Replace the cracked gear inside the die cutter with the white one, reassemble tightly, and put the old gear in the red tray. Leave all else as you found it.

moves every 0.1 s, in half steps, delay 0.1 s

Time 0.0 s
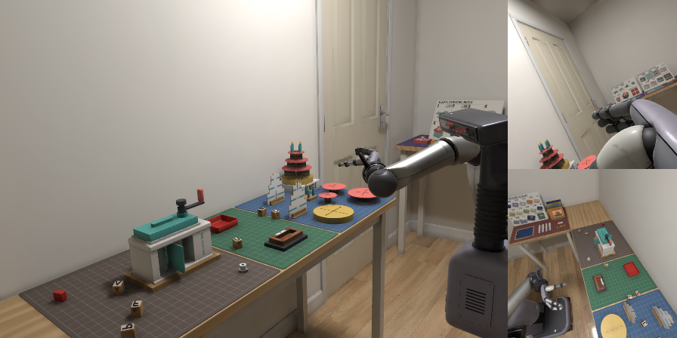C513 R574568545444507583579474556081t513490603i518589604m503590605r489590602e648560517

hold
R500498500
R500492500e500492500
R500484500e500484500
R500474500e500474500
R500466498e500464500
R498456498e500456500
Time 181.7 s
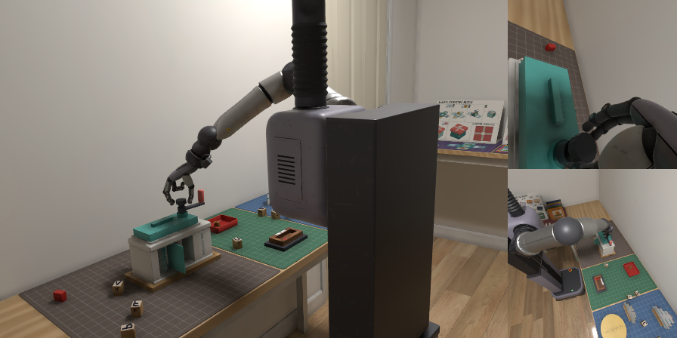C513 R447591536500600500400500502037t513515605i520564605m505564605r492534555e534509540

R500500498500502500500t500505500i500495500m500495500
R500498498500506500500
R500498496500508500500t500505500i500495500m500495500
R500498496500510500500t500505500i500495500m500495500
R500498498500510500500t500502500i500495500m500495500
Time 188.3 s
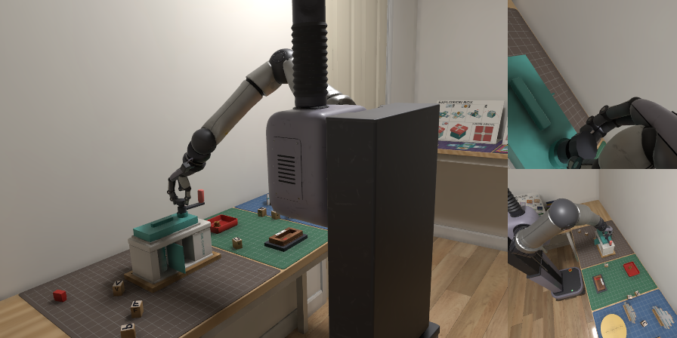C513 R447592536501600500420501561023t513521604i520557605m506557605r492534552e524501531

R502498498502650500500
R502498498502650500500i499494499m500494498r500500498
R502498498500650500500
R502498498500650500500r500501498
R502498496500650500500
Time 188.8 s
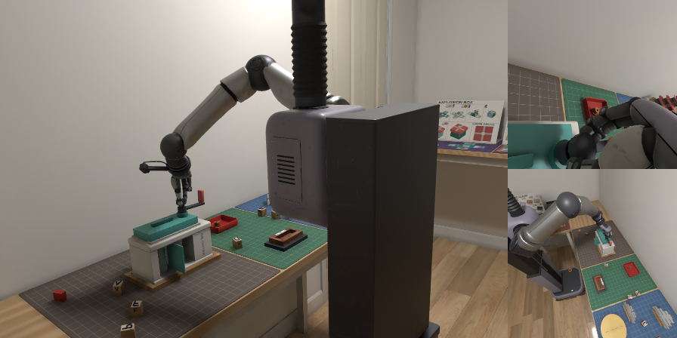C513 R447592536500600500498500600023t513520605i520556605m505556605r492534550e508506521

R502498496500650498500
R502498496500650500500r500501499
R502498496498642500500
R502498496500604500500
hold
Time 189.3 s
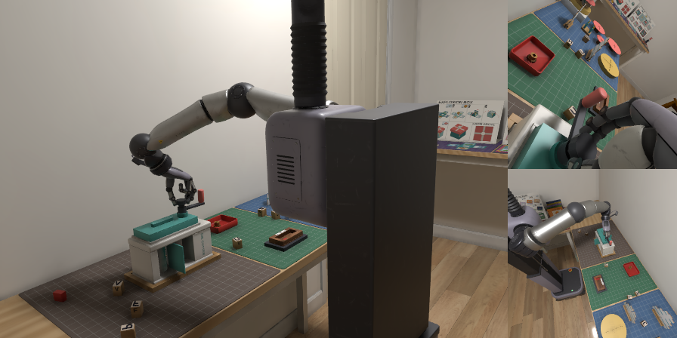C513 R447592536500600500589500546023t512520604i520556605m505556605r492536548e496523516

R502498496500524500500
hold
hold
hold
R502498496500496500500t502512497i499495498m500496498
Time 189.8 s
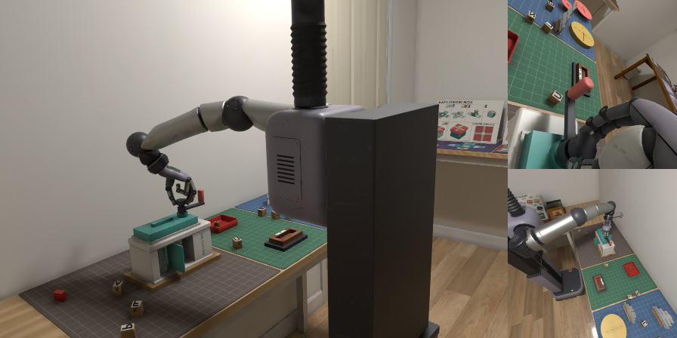C513 R447592536500600500598500521023t512520604i520556605m505556605r492536548e494529514

R502498496500486500500t501504499i500498499m500498499
R502498498500448500500t500499500i500501500m500501500
R502498498500406500500t499498500i500502500m500502500
R502498500500372500500t499497500i500503500m500504500
R500498498500356500500t499496500i500504500m500505500e548400516
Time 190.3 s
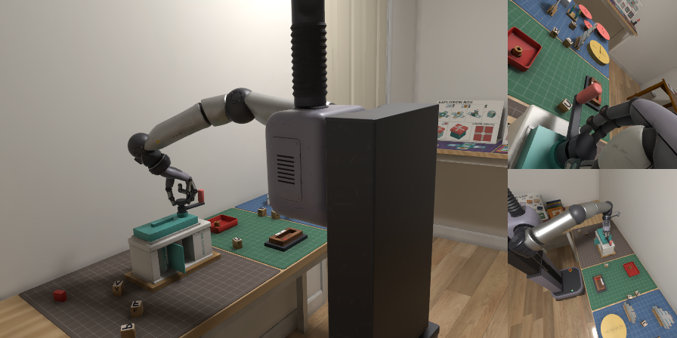C513 R447592536500600500587500549027t513518605i520558605m505558605r492536548e496524515

R500496498500350500500t499495500i500506500m500506500r500499503
R502496498500348500500t500497500r500499504
R502498496500348498500t500499500r500499505
R502498496500348498500r500499505
R501500494500348500500
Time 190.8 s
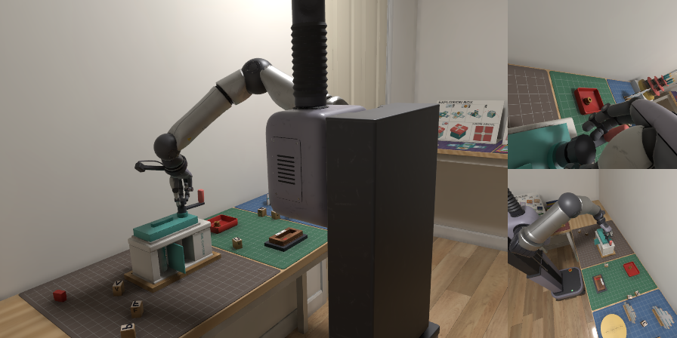C513 R447591537500600500505500600038t512514605i520564605m505564605r492534552e507506520

R501500494498348500500
R501500494498348500500r500500501
R501500494500352500500r500500501
R500498496500374502500e551492526
R500498498500398502500
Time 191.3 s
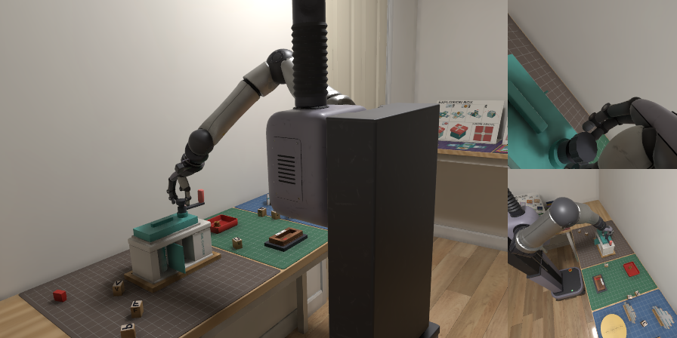C513 R447592536502600500417501556038t512514605i520564605m505564605r492534555e524501531

R496496500500418502500e529514526
R494496497500428502500e547556558
R498498500500442502500
hold
hold
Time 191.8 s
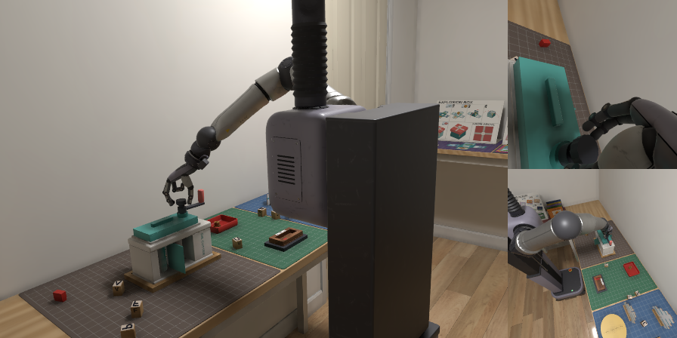C513 R447592536501600500400501509038t512514605i520564605m505564605r492534555e531506538

R500498498
hold
hold
Rt500501500i499499500m500499500
R500498500500502502500t500505500i499495500m500495500
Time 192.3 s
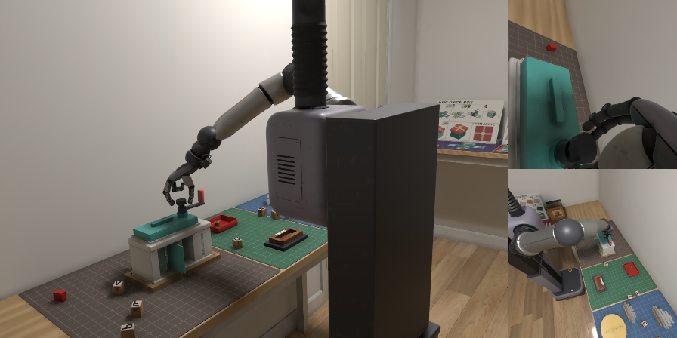C513 R447592536501600500400501501038t512514605i520564605m505564605r492534555e534510541

R500498498500506502500
R498498498502508502500t500505500i500495500m500495500
R500498498502508500500t500505500i500495500m500495500
R500498496500510500500t500505500i500495500m500495500
R500498498500512500500t500499500i500495500m500495500
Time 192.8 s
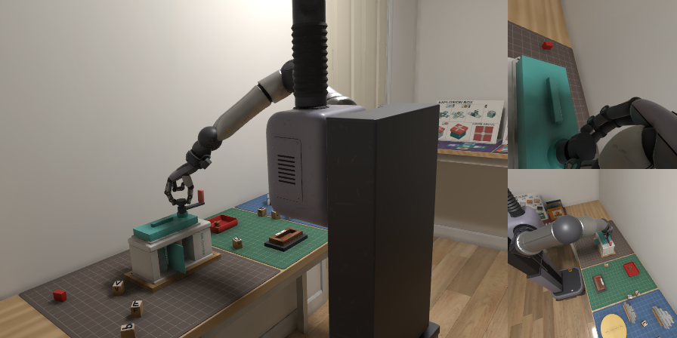C513 R447591537500600500400500505026t512519605i520558605m505558605r492534555e533508540

R500500496500528500500t500503499i500499499m500499499e474464467
R500500498500546498500t501510498i500497499m500497499r500500499e468462462
R500498496500560498500t502516496i499495498m500495497r500500497
R500498498500570500500t503516496i499493498m500494497
R500498498500590502500i499492498m500492497
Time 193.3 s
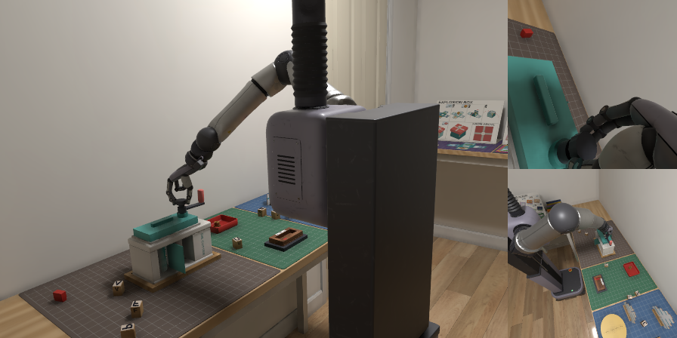C513 R447592536501600500404501530023t511521604i520557605m505557605r492534554e529502534

R500498500502614502500r500500498
R500498500502634502500r500500498
R500498498502646500500r500500498
R500498498502650500500
R500498498502650500500m500494498r500500498
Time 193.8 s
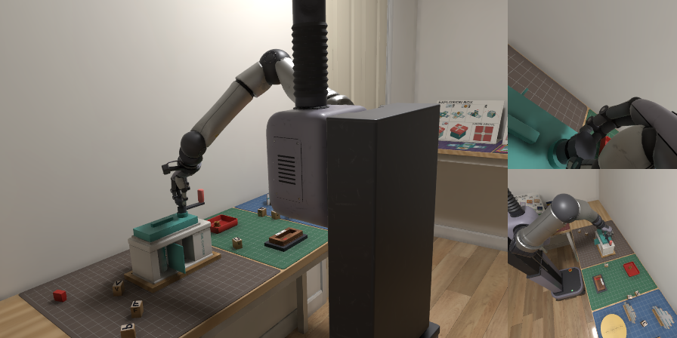C513 R447592537500600500455500589023t513520604i520556605m505556605r492534551e519501527

R500498498502650500500
R500498498500650500500
R500498498500650500500i499495499r500501498
R500498496500650500500
R500498496500650500500
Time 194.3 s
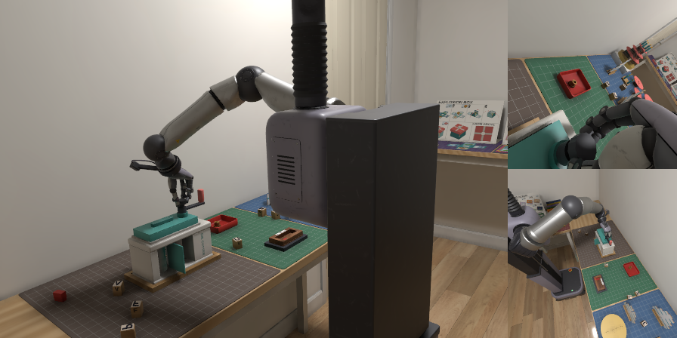C513 R447592536500600500552500585023t511520604i520556605m506556605r492534548e503511518

R500498496500648500500
R502498496498614500500t504516496i499494498r500501499
R502498496498570500500
R502498498
hold
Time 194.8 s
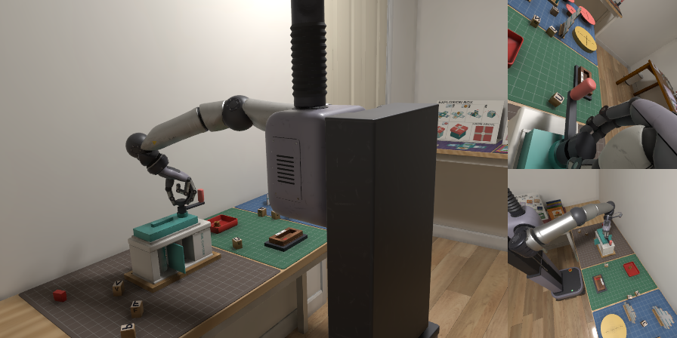C513 R447592536501600500597499526023t512521604i520557605m506556605r492536547e494528514

hold
hold
R502498498500496500500t503513497i499494499m499494498
R502498498500486500500t501506499i499498499m500498499
R502498500500448502500t500499500i500501500m500501500
R502498500500406502500t500498500i500502500m500502500
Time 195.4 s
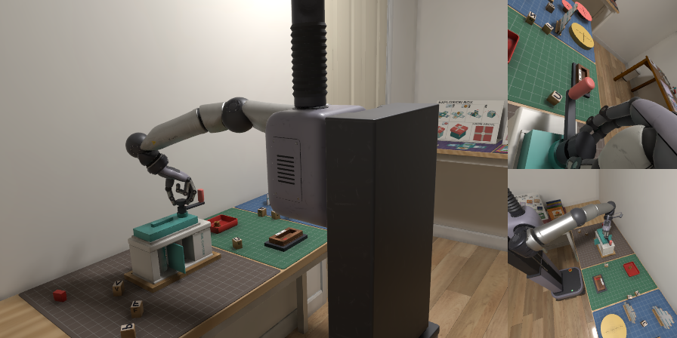C513 R447592536501600499597499523024t513520605i520557605m505556605r492536547e494529514

R502496500500372502500t500497500i500503500m500503500
R502498500500356500500t500496500i500504500m500504500e550398518
R500496498500350500500t499495500i500505500m500506500r500499503
R502498496500348498500t499497500r500499504
R502498496500348500500r500499504
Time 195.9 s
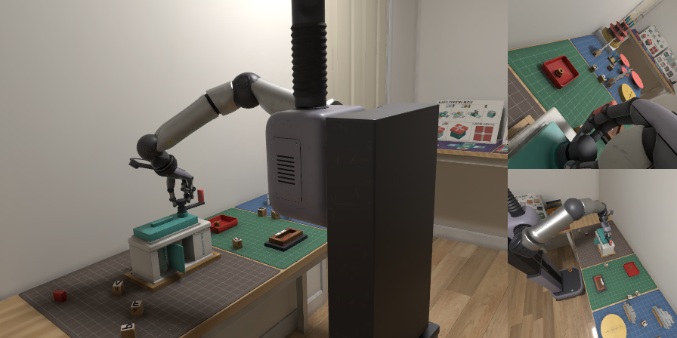C513 R447592537500600500553500585033t513515605i520562605m505561605r492536547e502513518

R503498494500348500500r500499505
R501498494500348500500r500499505
R501498494500348500500t500501500
R499500494500348500500
R501500494500352500500
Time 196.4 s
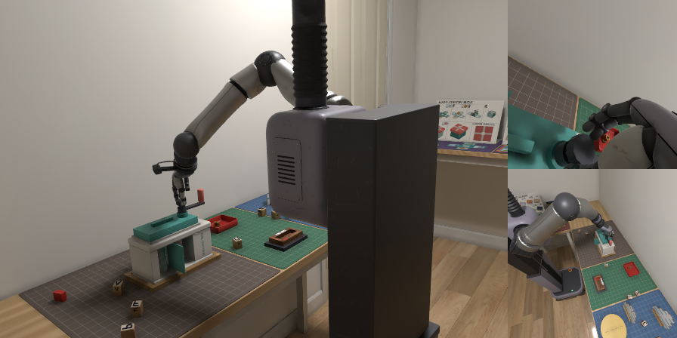C513 R447591537500600500455500589037t512514605i520564605m505564605r492534555e517502526

R500500496500374500500e549492526
R500498498500400500500
R498498500500422502500e520504515
R494496497500432502500e539542547
R496498500500442502500
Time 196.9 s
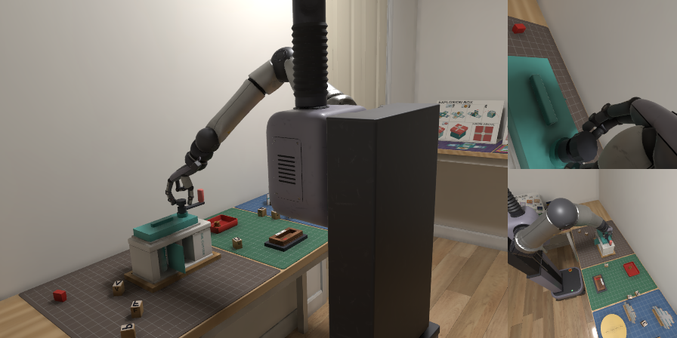C513 R447592536501600500404501527037t512515605i520564605m505564605r492534555e527500532

R500498502500460502500
hold
hold
hold
hold
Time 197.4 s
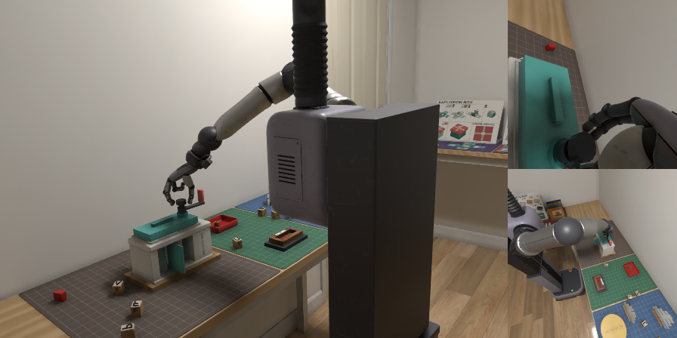C513 R447592537500600500400500501037t513515605i520564605m505564605r492534555e534509540

hold
R502498500500502500500t500506500i500495500m500495500
R502498498500506500500
R502498498500508500500m500495500
R500498496500510500500t500505500i500496500m500495500
